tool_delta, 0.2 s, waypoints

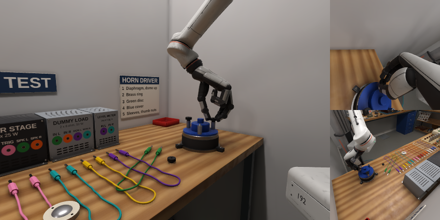R 190 123 704, -1 100 -1, 100 1 -9, 16, tips 22 47 176, 33 84 177, 8 84 177, -14 61 80, -31 60 72. Base. Camera 1038, 0 14 99, 100 0 0

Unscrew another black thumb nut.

R500501500498501396485t500513496i499496499m500494498r500500500l501499500 B500500500
